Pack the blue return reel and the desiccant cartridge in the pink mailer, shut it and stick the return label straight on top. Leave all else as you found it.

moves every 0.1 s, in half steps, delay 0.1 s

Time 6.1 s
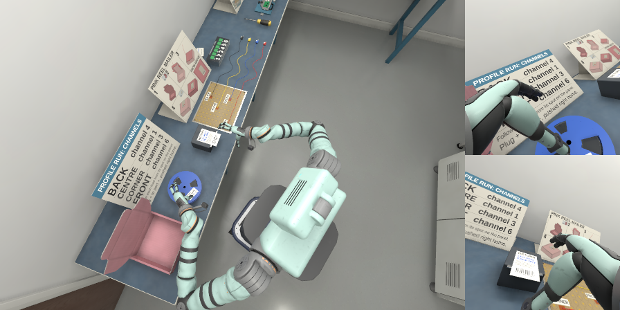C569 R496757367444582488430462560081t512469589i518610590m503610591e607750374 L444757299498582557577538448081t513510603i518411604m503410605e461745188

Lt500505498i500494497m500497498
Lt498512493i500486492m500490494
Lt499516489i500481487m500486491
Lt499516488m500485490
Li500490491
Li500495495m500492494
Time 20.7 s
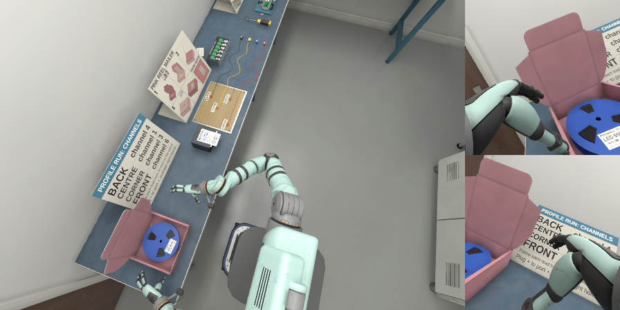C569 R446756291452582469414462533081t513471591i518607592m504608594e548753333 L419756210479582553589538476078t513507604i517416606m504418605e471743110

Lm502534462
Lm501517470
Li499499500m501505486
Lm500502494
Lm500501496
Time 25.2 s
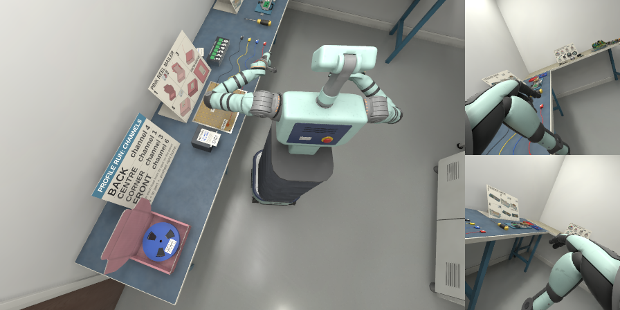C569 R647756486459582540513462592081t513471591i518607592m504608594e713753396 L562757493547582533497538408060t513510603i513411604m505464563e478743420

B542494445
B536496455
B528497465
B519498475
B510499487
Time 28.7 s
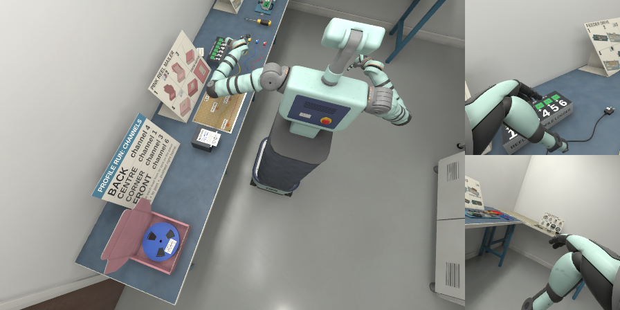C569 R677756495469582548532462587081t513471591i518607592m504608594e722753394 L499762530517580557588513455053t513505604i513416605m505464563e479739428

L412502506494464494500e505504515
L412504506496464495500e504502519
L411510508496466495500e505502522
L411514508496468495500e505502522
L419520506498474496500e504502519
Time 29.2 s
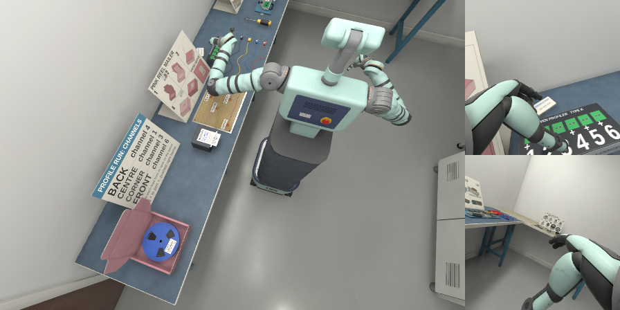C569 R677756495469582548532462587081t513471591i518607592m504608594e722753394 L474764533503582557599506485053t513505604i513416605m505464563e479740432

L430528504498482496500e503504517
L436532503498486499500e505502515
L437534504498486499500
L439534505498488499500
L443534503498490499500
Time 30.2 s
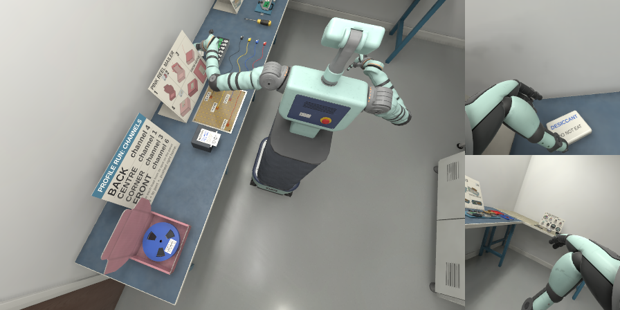C569 R677756495469582548532462587081t513471591i518607592m504608594e722753394 L445778535494584554600502508053t513505604i513416606m505464563e482741439

hold
hold
L503496499
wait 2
L502496497
hold
L502510504t500493500i500504500
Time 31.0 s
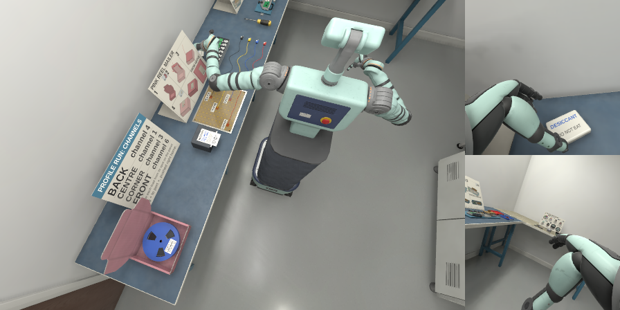C569 R677756495469582548532462587081t513471591i518607592m504608594e722753394 L446778535494584554600502508053t513505604i513416606m505464563e482741439

L502534516t500488500i500510500
L502546523500502500500t500487500i500510499
L501546524t500488500i500509499
L500536522t500494500i500510500
L500524514t500495500i500506500
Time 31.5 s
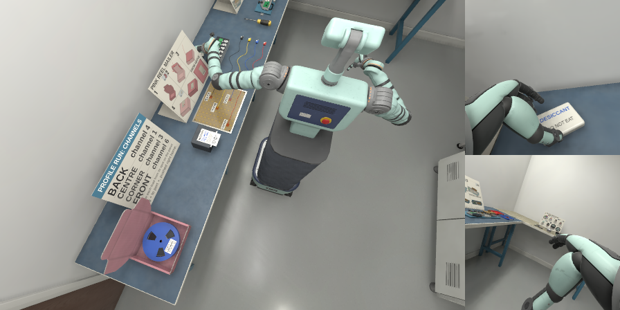C569 R677756495469582548532462587081t513471591i518607592m504608594e722753394 L446787540494584554600502507034t513492604i513427605m505464563e485745445

L500512507t500501500i500506500
Lt500497500i500503500
Lt500492500i500507500m500500498
Lt500486499i500511499m500500497
L501498498i501512499
Lt500486498i501513498m500500497
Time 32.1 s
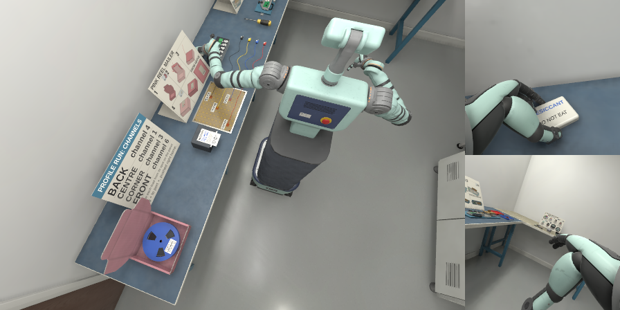C569 R677756495469582548532462587081t513471591i518607592m504608594e722753394 L446791543494584554600502507030t513490605i513432605m505464561e488746448

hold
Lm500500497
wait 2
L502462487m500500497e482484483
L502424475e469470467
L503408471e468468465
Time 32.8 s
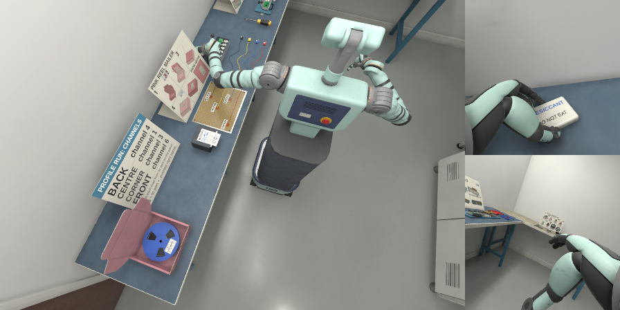C569 R677756495469582548532462587081t513471591i518607592m504608594e722753394 L446788542494584554600502508029t513489604i513432605m505464556e486745447

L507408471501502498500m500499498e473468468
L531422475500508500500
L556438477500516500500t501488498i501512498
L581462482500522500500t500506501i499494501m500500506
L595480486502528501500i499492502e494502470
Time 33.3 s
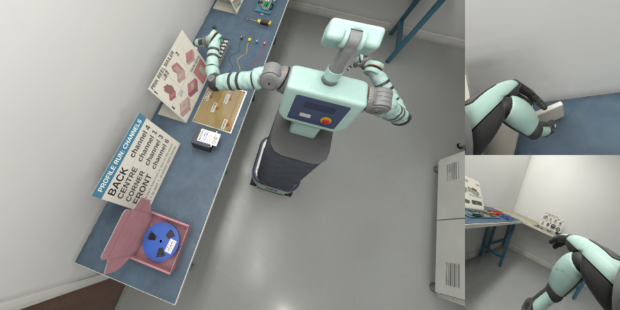C569 R677756495469582548532462587081t513471591i518607592m504608594e722753394 L452768535498584554600502501011t513477603i514445603m505463553e479738437

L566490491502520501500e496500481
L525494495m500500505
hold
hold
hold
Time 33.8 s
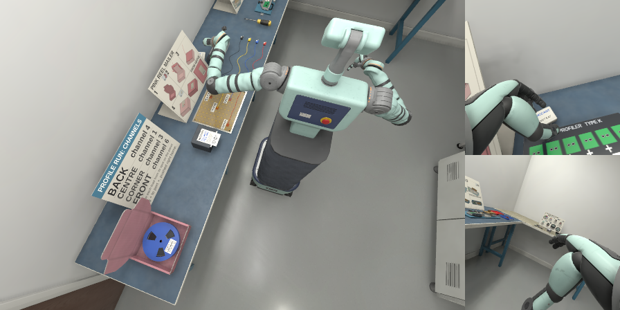C569 R677756495469582548532462587081t513471591i518607592m504608594e722753394 L466766533504584555599503488022t513485604i513437605m505463561e479738432

L497498498
L476506496494498501500t500505500i500494500
L456518495487496501500t500511500i500488500
L450524496486496500500t500515500i500485500
L453528495487496501500
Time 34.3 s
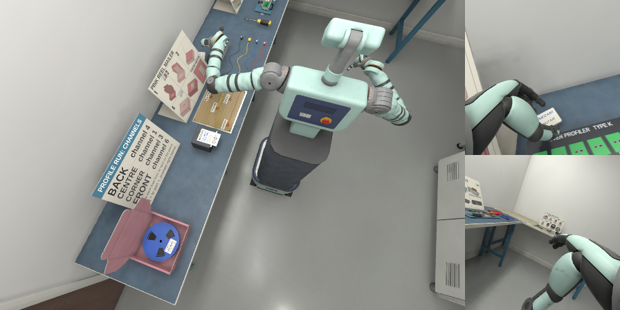C569 R677756495469582548532462587081t513471591i518607592m504608594e722753394 L460768533503586551599502490029t513489604i513432606m505463562e479737434

L460528495490498501500
L466528494493498500500
L470528495494498501500
L473528497494498501500
L483516496496498502500
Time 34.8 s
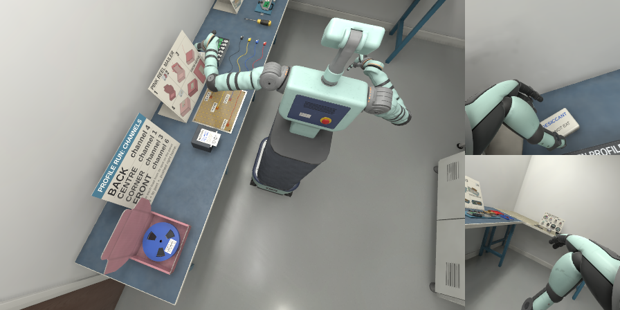C569 R677756495469582548532462587081t513471591i518607592m504608594e722753394 L449778532502591542600501492046t513501604i513421606m505463562e479737436

L495502497
hold
hold
hold
hold
L502512501500496500500
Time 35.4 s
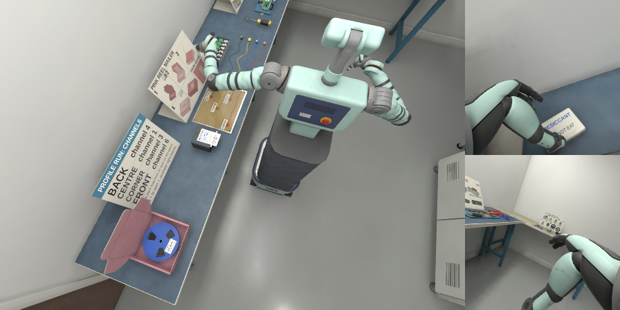C569 R677756495469582548532462587081t513471591i518607592m504608594e722753394 L447780532501591541600502492046t513501604i513421606m505463562e480738438

L504528505500494500500
L506532506
L507532504e508510510
L505528503
L502522501
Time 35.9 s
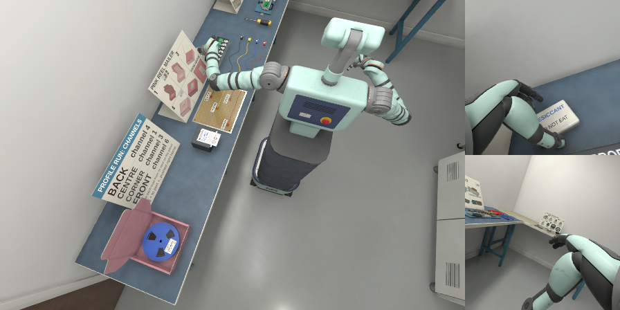C569 R677756495469582548532462587081t513471591i518607592m504608594e722753394 L448788533500591541600502495046t513501604i513421606m505463562e482741440

L503514499
L502508497
L502504497
hold
hold
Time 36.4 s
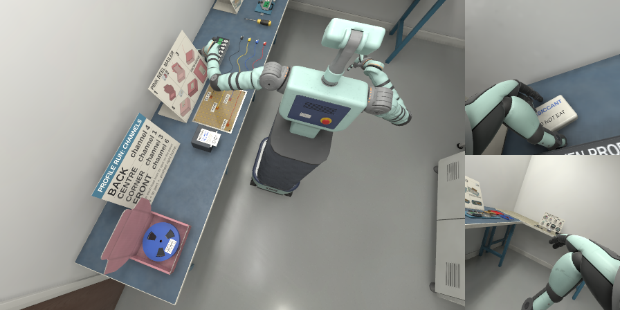C569 R677756495469582548532462587081t513471591i518607592m504608594e722753394 L448791533501591541600502495046t514501604i513421606m505463562e483742441

Lt498497500i500502500
L503500499t499491500i500508500
Lt499487500i500511500
L503500499i500511500
Lt499488500i500510500
Lt498491500i500504500
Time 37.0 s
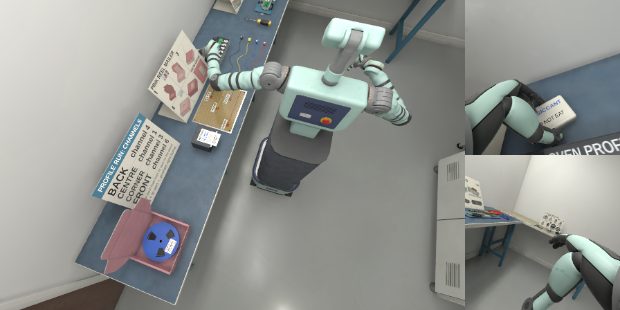C569 R677756495469582548532462587081t513471591i518607592m504608594e722753394 L449791534501591541600501495033t514493604i513432606m505463562e483743441

Lt498498500
Lt499492500i501508499m500500498
Lt499486499i501514498m500500497
L499500497i501514498
Lt499483498i501515497m500500497
Li502515497
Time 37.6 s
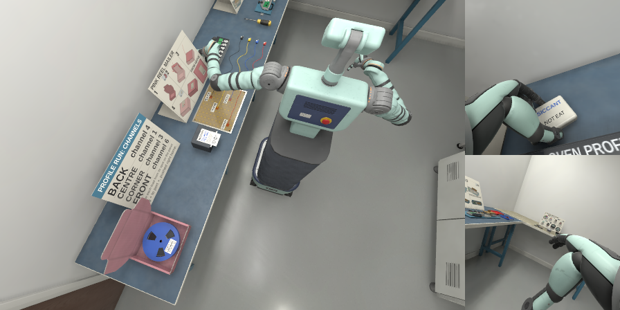C569 R677756495469582548532462587081t513471591i518607592m504608594e722753394 L449791534501591541600502495031t515492605i512435605m505463559e483743441

Lm500500497
hold
L499498497
L499488497m500500498
L498474499500502500500
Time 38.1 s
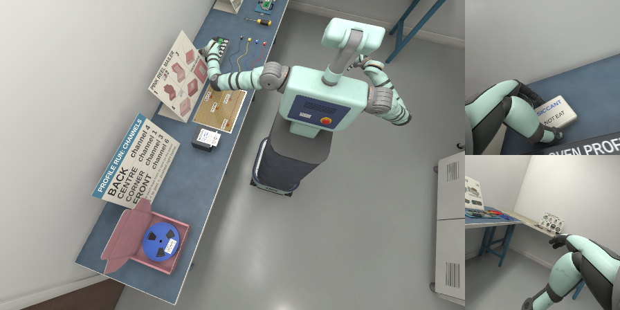C569 R677756495469582548532462587081t513471591i518607592m504608594e722753394 L449791534501591541600502495030t514492605i513435605m505463556e483743441

L499452502500504500500
L504432505500506500500t501483498m500500498
L507426504502508501500
L512428503502512501500
L538438501500516500500e485470490
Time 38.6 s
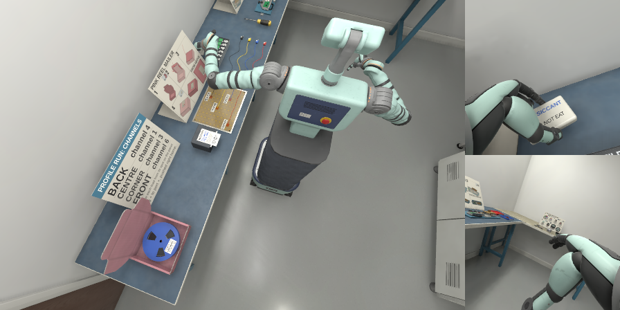C569 R677756495469582548532462587081t513471591i518607592m504608594e722753394 L449777535502591541599502490030t513492605i513434605m505463554e480737440

L564452497500520500500e487478484
L587470492500524500500
L599482488500526500500
L605486486502526501500
L605488486502526501500
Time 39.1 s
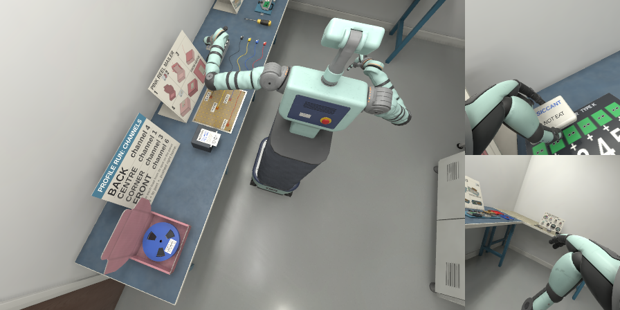C569 R677756495469582548532462587081t513471591i518607592m504608594e722753394 L470768534510591540595503469030t513491605i513434605m505463553e477733435

L604488487501526498500e499498497
L606488488499528497500
L607488487500528500500t503483498m500499499
L605488486500528500500
L604488487501526498500
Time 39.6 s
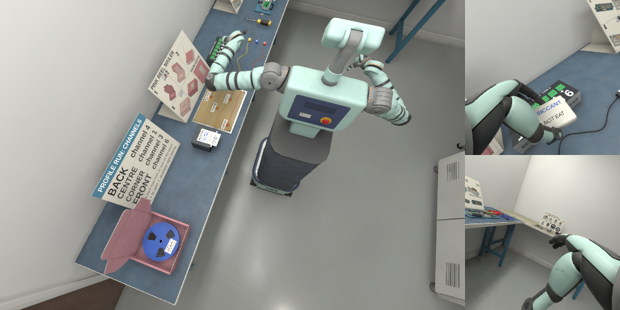C569 R677756495469582548532462587081t513471591i518607592m504608594e722753394 L499765531519591537584504447030t514491605i513434605m505462553e477734435

L606488488501526498500
L606488488500528500500
L604488487500528500500
L604488487501526498500
L606488488501526498500e520506549
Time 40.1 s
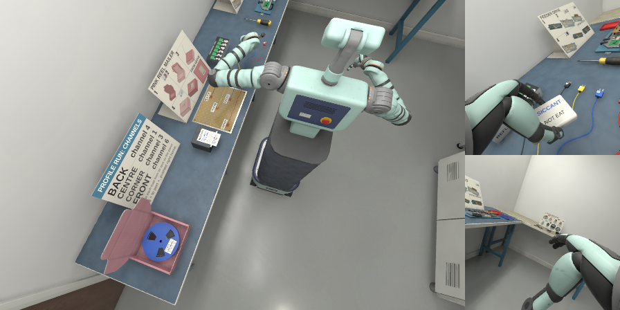C569 R677756495469582548532462587081t513471591i518607592m504608594e722753394 L527763528526591532569505428031t515491605i513434605m505462552e480736443

L606488488501528498500e527510554
L606486488500528500500e535518556
L607486487500528500500
L607486487501528498500t500483498
L606488488501526498500
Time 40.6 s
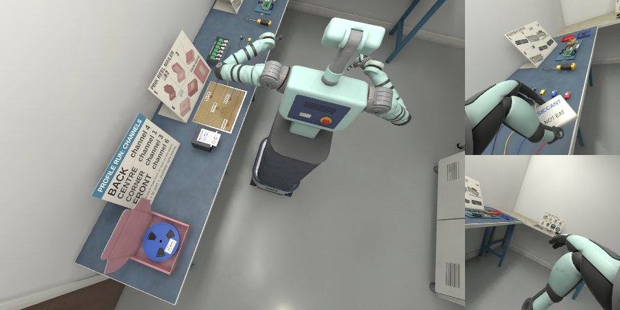C569 R677756495469582548532462587081t513471591i518607592m504608594e722753394 L556760525533591525549506413031t515491605i513434605m505462552e488740457

L606488488500526500500
L604486487500528500500
L604486487501528498500
L604488487501526498500
L597488487500524500500
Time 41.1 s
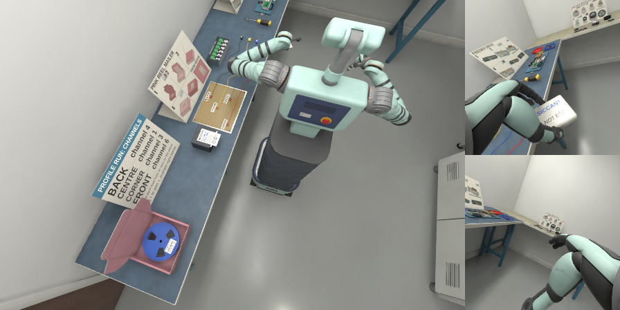C569 R677756495469582548532462587081t513471591i518607592m504608594e722753394 L585758522538591516526507404031t515491605i513434605m505462552e506747472

L560490492500516500500
hold
hold
hold
hold
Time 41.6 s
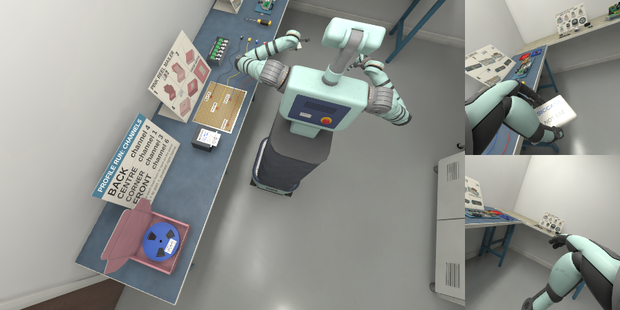C569 R677756495469582548532462587081t513471591i518607592m504608594e722753394 L596756521539591513516507402031t515491605i513434605m505462552e516748479

hold
L498498499
hold
hold
hold
L498498499 B496500504
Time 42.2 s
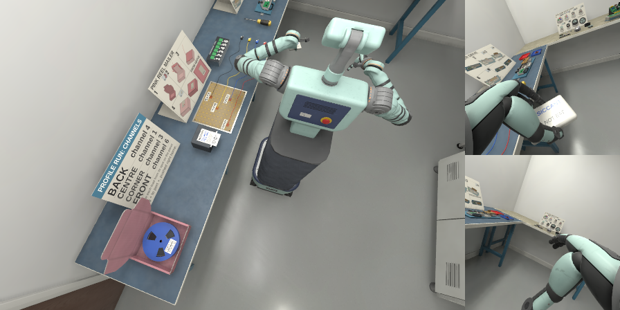C569 R677756495469582548532462587081t513471591i518607592m504608594e722753394 L596757521539591513516507402031t515491605i513434605m505462552e515748478

B488500511
B479501519
L495492489 B470501527
B462500534
B455500541
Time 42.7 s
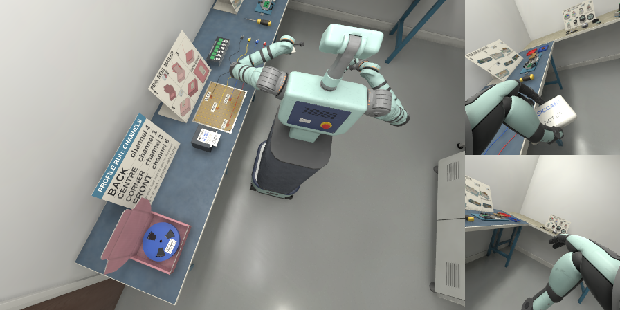C569 R667757490465582545526462589081t513471591i518607592m504608594e719753392 L584757511538591515523506403031t515491605i513434605m505462552e508748465

B449500547
B443500552
B439499556
B435499559
B433499561
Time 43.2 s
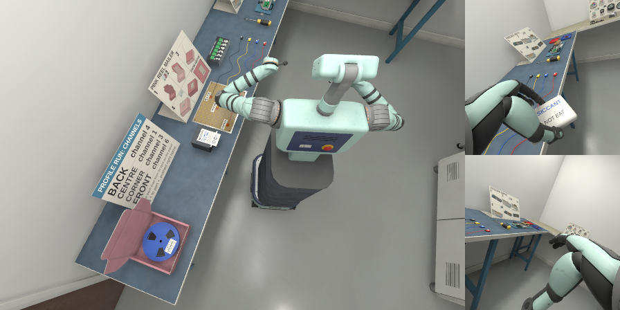C569 R640756471457582538508462592081t513471591i518607592m504608594e711753386 L554757475535591522541506409031t515491605i513434605m505462552e490748419

B431499563
B431499563
B432499563
B433499561
B436499558
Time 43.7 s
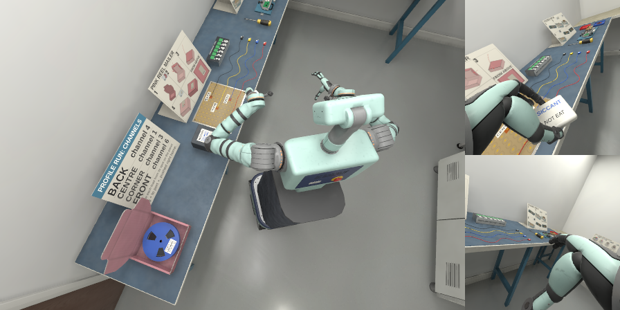C569 R612756441450582527486462591081t513471591i518607592m504608594e701753376 L528757425528591530562507422031t515491605i513434605m505462552e479748355

Lt499483498 B441499554
B446500549
B452500544
B459500538
B466500531
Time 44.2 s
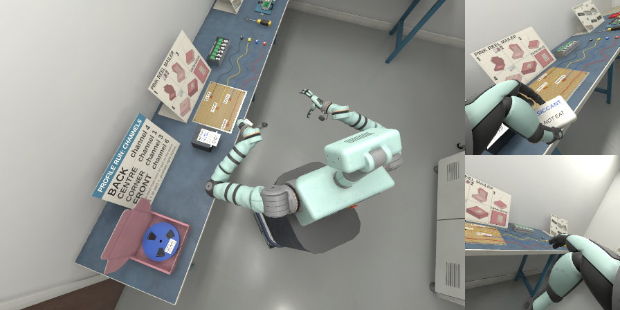C569 R597756413445582517469461587081t513471591i518607592m504608594e696753365 L517757381522591535576507435031t514491605i513434605m505462552e482748301

B474501524
B483501516
B491500508
B498502505
B501509511
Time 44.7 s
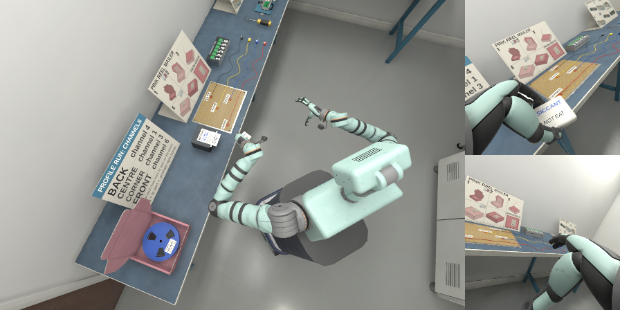C569 R592756403444582513463461585081t513471591i518607592m504608594e694753361 L515756365519591536580507440031t514491605i513434605m505462552e487748279

B501519522
B500528534
Lt502484498 B499537545
B498545554
B498551561
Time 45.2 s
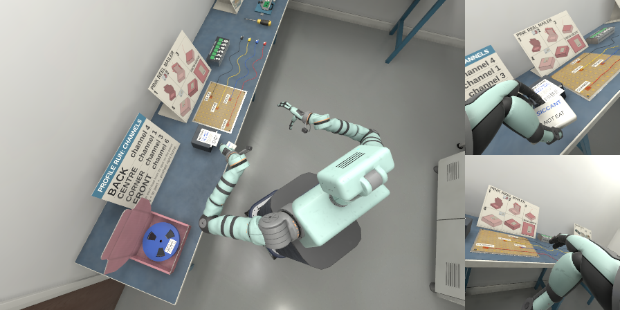C569 R565756394443582506453462580081t513471591i518607592m504608594e674753364 L493757347515591538587507450031t514491605i513434605m505462552e477748261

B498556568
B498559573
B497562576
B497563577
B497563577
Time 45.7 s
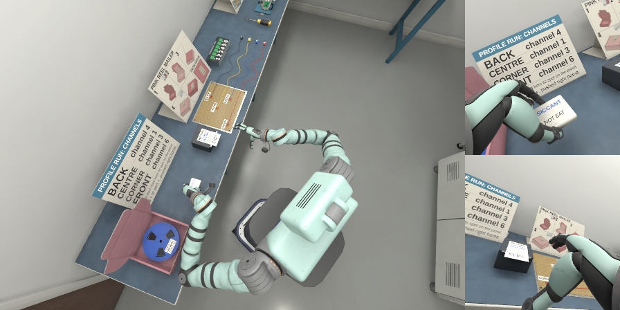C569 R508757362444582490434462564081t513471591i518607592m504608594e624753362 L452757297504591541597506475031t515491605i513434605m505462552e460748211

B497561575
B497558570
B498553564
B499547557
B499539548
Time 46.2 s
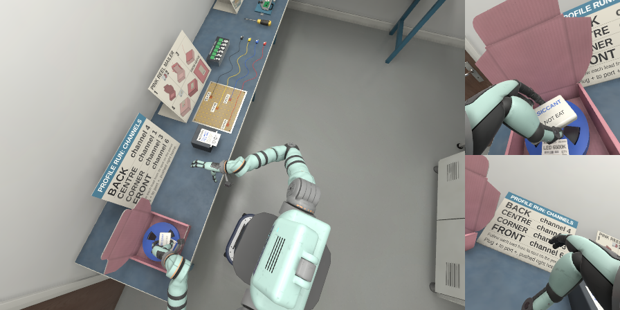C569 R463756314448582476419462544081t513471591i518607592m504608594e574753346 L426757237493591541600506502031t515491605i513434605m505462552e457748156

B499531538
B500523528
B500514517
hold
hold
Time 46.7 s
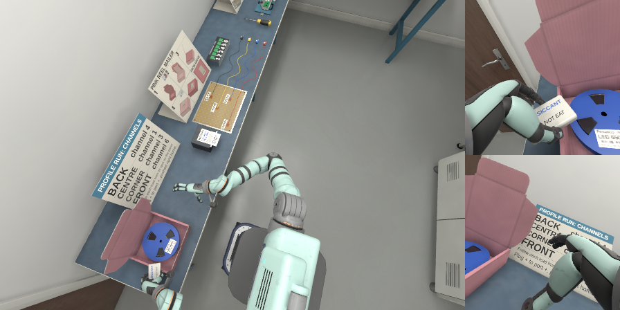C569 R449756291451582470414462535081t513471591i518607592m504608594e552753334 L420757211489591540599506513031t515491605i513434605m505462552e460748130

hold
hold
hold
hold
hold
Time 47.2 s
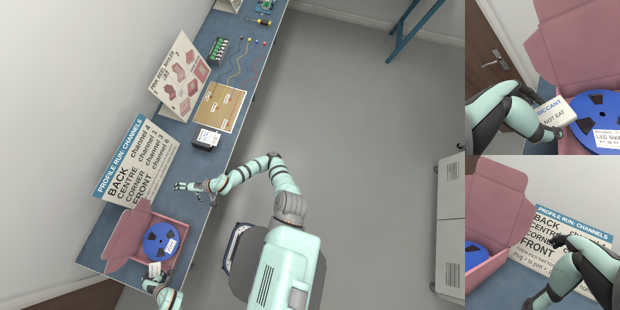C569 R449756293451582470414462535081t513471591i518607592m504608594e552753334 L420757212489591539599507513031t515491605i513434605m505462552e461748130

hold
hold
L497508541501500498500
L489522579501502496500
L485526595
